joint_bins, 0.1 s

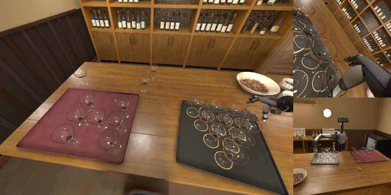R joints 118 75 56 66 -67 -52 -24, 539 -488 1040, 0 -1 -100, 99 12 0, 81, tips 11 -19 99, 18 97 101, 3 102 96, -11 97 98. Torso joints 825. Base. Camera 131 7 1499, 68 9 -72, 13 -99 0

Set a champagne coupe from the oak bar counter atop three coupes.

131 127 128 127 127 124 129 255 128 128 128 128 128 128 128 127 129 128 128 128 128 128 128 128
